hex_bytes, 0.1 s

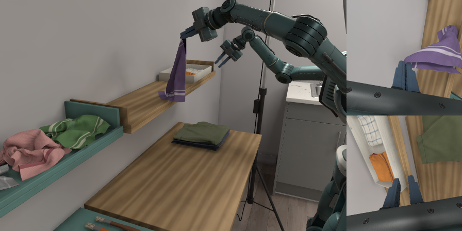R 242 250 1525, -60 75 27, 69 66 -31, 18. L 44 78 1137, -73 42 54, 33 91 -26, 2. Base. Camera 1509, 0 33 94, 100 -1 0

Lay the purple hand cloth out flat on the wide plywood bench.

7B78127FB82C7FC7B7D6E800800800800800800FFF800800800
